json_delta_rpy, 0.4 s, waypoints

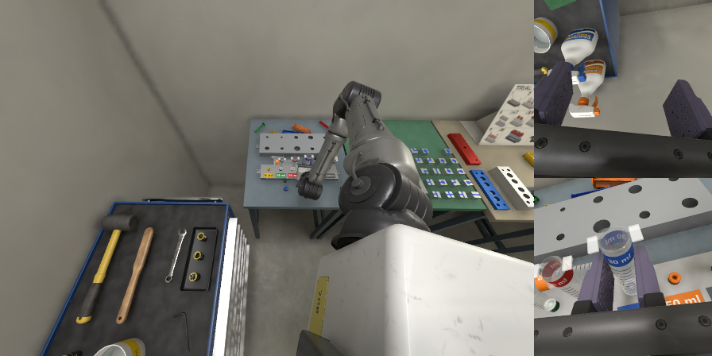R 159 -574 98, 19 -93 -31, -98 -20 0, 24. L 338 486 523, 0 0 -100, 0 100 0, 94. Base. Head -71 60. Camera 182 -64 769, 16 -48 -86, -95 -32 0

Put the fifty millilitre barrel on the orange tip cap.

{"right": {"position": {"x": -1.4, "y": 5.3, "z": -0.2}, "rotation": {"roll": 0.6, "pitch": 0.2, "yaw": 0.1}, "grip": 0.41}, "left": {"position": {"x": -0.2, "y": 0.5, "z": 0.6}}, "head": {"pan": 0.1, "tilt": 0.0}}
